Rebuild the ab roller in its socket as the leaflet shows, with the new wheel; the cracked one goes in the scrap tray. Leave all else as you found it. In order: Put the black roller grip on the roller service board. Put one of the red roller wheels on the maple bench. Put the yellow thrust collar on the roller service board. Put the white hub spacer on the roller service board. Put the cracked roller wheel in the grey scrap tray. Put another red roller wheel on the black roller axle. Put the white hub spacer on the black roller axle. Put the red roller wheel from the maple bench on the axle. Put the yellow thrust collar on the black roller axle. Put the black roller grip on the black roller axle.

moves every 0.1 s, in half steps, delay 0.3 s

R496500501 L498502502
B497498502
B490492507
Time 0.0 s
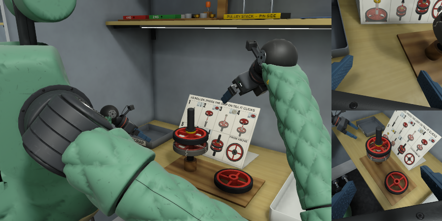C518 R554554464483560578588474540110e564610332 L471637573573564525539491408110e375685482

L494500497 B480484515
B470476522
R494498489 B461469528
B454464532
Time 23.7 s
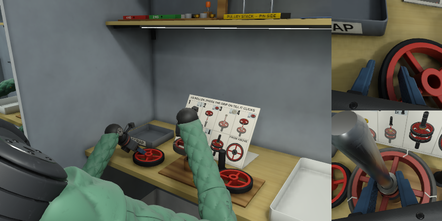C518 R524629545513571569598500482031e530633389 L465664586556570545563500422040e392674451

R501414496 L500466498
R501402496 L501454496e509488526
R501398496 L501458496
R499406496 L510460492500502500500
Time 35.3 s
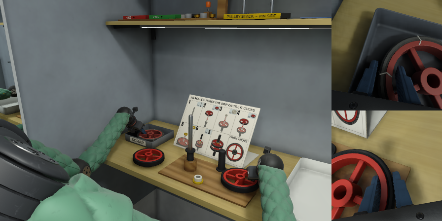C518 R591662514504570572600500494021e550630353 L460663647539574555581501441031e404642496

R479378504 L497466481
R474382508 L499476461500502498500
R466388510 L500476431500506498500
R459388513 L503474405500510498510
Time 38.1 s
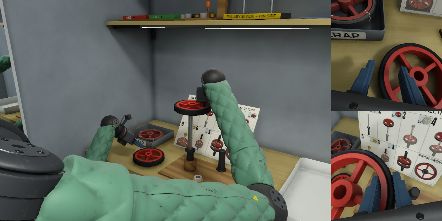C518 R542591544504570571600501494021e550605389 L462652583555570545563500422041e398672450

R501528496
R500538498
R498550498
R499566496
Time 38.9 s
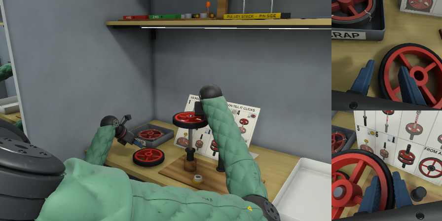C518 R541607546504570572600501494021e547612388 L462652583556570545563500422041e398672450

R500582498
R498566498
R499548496
R499536496
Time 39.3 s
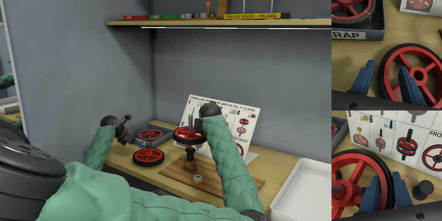C518 R541626546504570571600501494021e544620384 L462652583555570546563500422041e398672450

R499526496
R498512498
hold
hold
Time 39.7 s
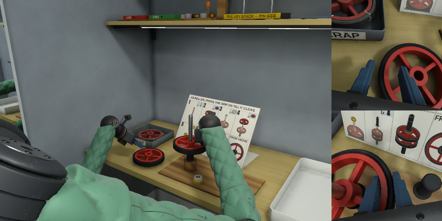C518 R541635546504570572600501494021e542625382 L462652583556570546563500422041e398672450

hold
R498500498500500500519
hold
hold
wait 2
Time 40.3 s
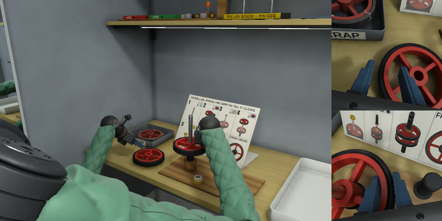C518 R541637546504570571600500494021e541625382 L462652583555570546563500422041e398672450

hold
R500488498e494498513
R500466498
R499456496
R499458494
R497470483
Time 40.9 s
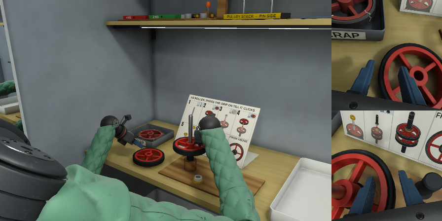C518 R541636546504570572600501494040e541625383 L462652583555570545563500422041e398672450

R494474464
R487478437500498500500
R480478411
R470492397500498500512
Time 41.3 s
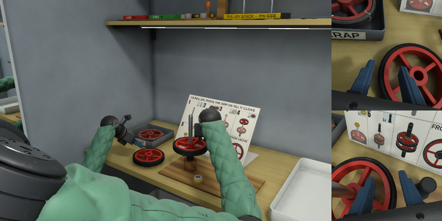C518 R541628545504570572600500494040e543623383 L462652583556570545563500422041e398672450

R462516396500496502500
R462548410498496502500
R468580431
R476600453498496500500
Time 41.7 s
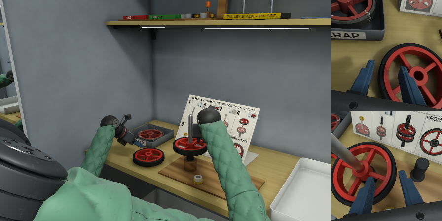C518 R537624529504570572600500495040e547626370 L462652583556570545563500422041e398672450

R486598475
R494578489
R495560495
R499536496
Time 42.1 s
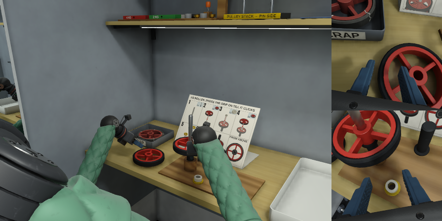C518 R530638514502570571600501497052e546634355 L462652583555570546563500422041e398672450

R498516498
hold
hold
hold
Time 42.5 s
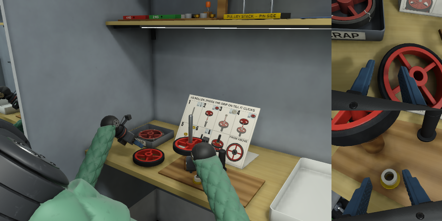C518 R530650513501570571600501498052e544639351 L462652583555570546563500422041e398672450

R497514516498500500500
R499528530
R498540532
R500540520
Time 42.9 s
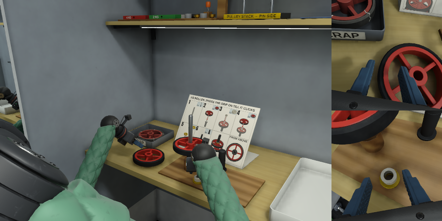C518 R530651512501570571600501498052e543639351 L462652583555570546563500422041e398672450

R498534510
R500524500
R501512496
hold
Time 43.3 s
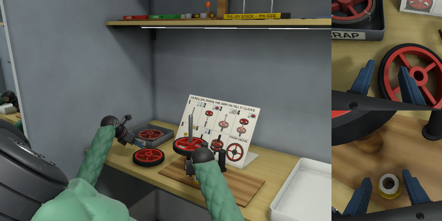C518 R530658518501571570600501498052e541640355 L462652583555570545563500422041e398672450

hold
hold
R498502500500500500460
R498500500500500500460
R498500498500500500460
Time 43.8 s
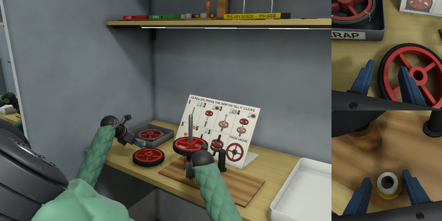C518 R530661519501571570600500498052e540641355 L462652583555570546563500422041e398672450

R498500498500500500490
R498488498500500500490
R498466498500500500490
R501438494
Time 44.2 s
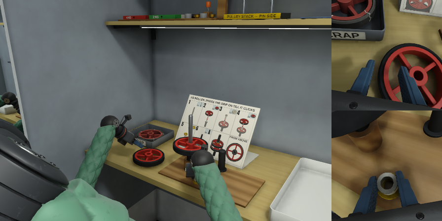C518 R530661519501571570600501498031e540641355 L462652583555570546563500422041e398672450

R504412491
R504398487
R504392487
R504390487
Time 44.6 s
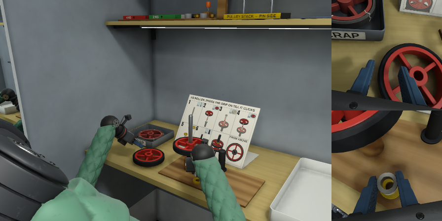C518 R530654518501571570600501497031e541639356 L462652583555570546563500422041e398672450

R502394488
R501390492
R498392498
R495392505
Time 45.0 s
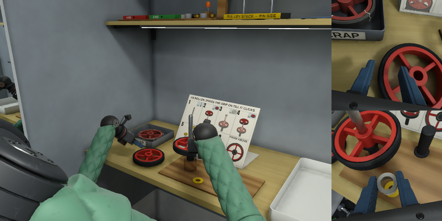C518 R531630516501571570600501497031e547632358 L462652583555570546563500422041e398672450

R491392517
R482404531
R473412550
R466434563
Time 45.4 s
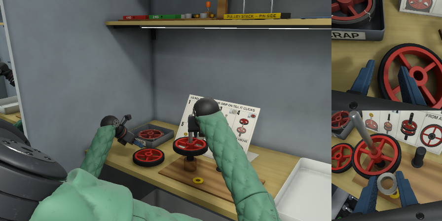C518 R531608516501571570600501498031e552622363 L462652583555570546563500422041e398672450

R463456569
R469480557
R476490542
R487496524
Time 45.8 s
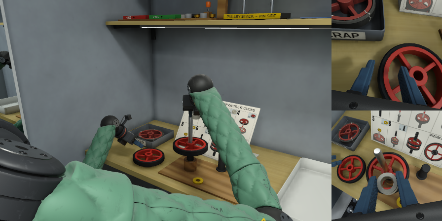C518 R526592527501571570600501498031e552612378 L462652583555570546563500422041e398672450

hold
R500500498
hold
hold
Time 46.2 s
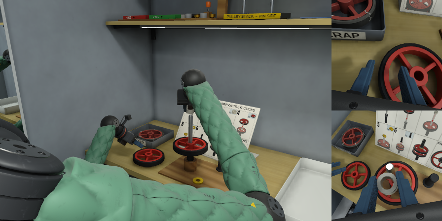C518 R522590535501571570600501498031e549609388 L462652583556570545563500422041e398672450

hold
R502502521 L511514508
R507504542 L521528516500502500500
R507512552 L518544513
R504522543502500498500 L507550505
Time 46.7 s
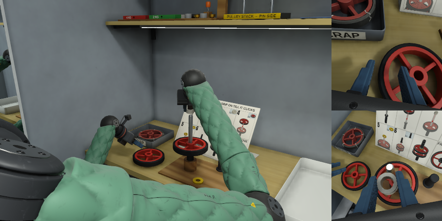C518 R522590535501571570600501498031e549609388 L462652583555570546563500422041e398672450

R502526525 L500544498e492504497
R499524504 L499526496
R501524496 L499512496
R501528496 L501504496
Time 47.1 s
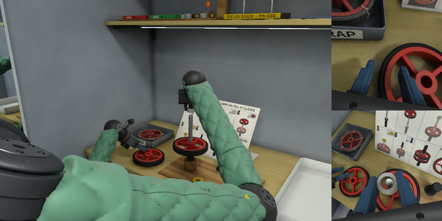C518 R524593545501571570600500498031e546608394 L465660586556570545562500422041e398672450

R501538496
R500548498
R500566498e483532493
R498584498e479540490
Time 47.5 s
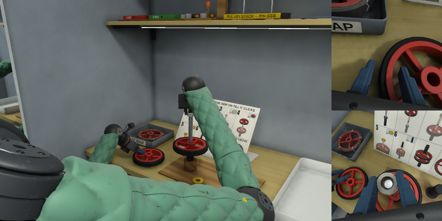C518 R524598546502571571600500498031e545610393 L465664585556570545562500422041e397673449

R499590496e480542486
R499584496
R501568496
R501552496
